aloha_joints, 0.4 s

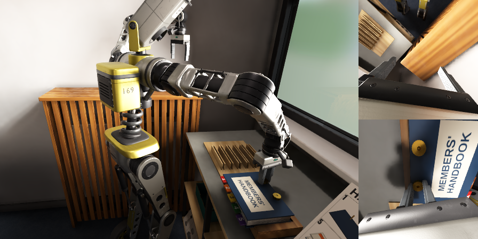R joints 45 99 -81 105 87 -54 -65, 267 -507 87, 0 0 -100, -96 29 0, 23. L joints 140 37 -108 100 -50 97 -121, 375 150 467, 0 0 -100, 0 100 0, 110. Torso joints 470. Base. Camera -398 -761 590, 60 70 -39, 76 -64 4
[2.437, 0.648, -1.891, 1.754, -0.871, 1.689, -2.106, 1.00, 0.782, 1.731, -1.408, 1.838, 1.523, -0.941, -1.141, 0.21, 0.470, 0.000, 0.000, 0.000]

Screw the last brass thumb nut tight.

[2.438, 0.650, -1.891, 1.757, -0.871, 1.689, -2.104, 1.00, 0.756, 1.738, -1.387, 1.844, 1.518, -0.941, -0.234, 0.00, 0.470, 0.000, 0.000, 0.000]
